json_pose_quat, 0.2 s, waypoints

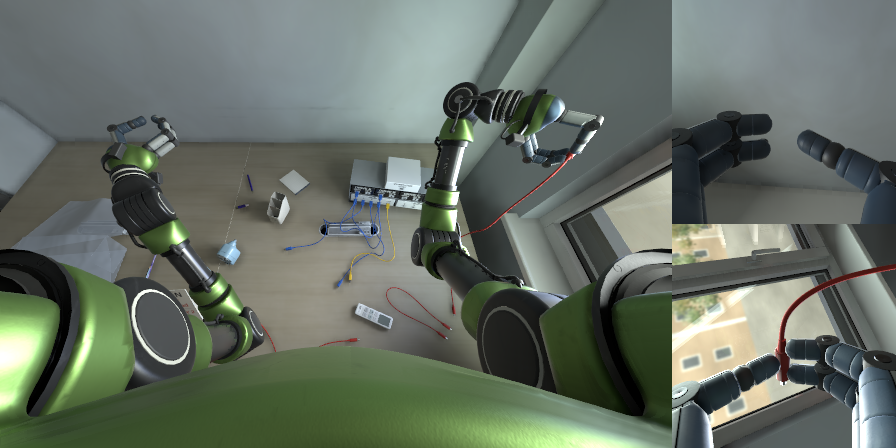R 428 -472 1412, -59 -73 -34, 26 23 -94, 4, tips 0 -12 128, 12 10 130, -12 9 130. L 553 421 1402, 99 -9 13, 8 99 11, 20, tips 0 19 129, 12 -18 130, -12 -18 130. Base. Head 0 62. Camera 99 -1 1743, 47 0 -88, 0 -100 0
{"right": {"position": [0.428, -0.472, 1.412], "rotation": [0.173, -0.293, -0.765, 0.547], "gripper": 0.004, "thumb": [0.000, -0.012, 0.128], "index": [0.012, 0.010, 0.130], "middle": [-0.012, 0.009, 0.130]}, "left": {"position": [0.553, 0.421, 1.402], "rotation": [0.752, 0.069, 0.655, 0.007], "gripper": 0.020, "thumb": [0.000, 0.019, 0.129], "index": [0.012, -0.018, 0.130], "middle": [-0.012, -0.018, 0.130]}, "base": [0.000, 0.000, 0.000], "head": [-0.001, 1.081]}

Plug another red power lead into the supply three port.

{"right": {"position": [0.411, -0.453, 1.475], "rotation": [0.051, -0.366, -0.785, 0.498], "gripper": 0.000, "thumb": [0.000, -0.003, 0.124], "index": [0.012, 0.001, 0.125], "middle": [-0.012, 0.001, 0.125]}, "left": {"position": [0.552, 0.422, 1.402], "rotation": [0.752, 0.070, 0.655, 0.008]}, "head": [-0.002, 1.081]}
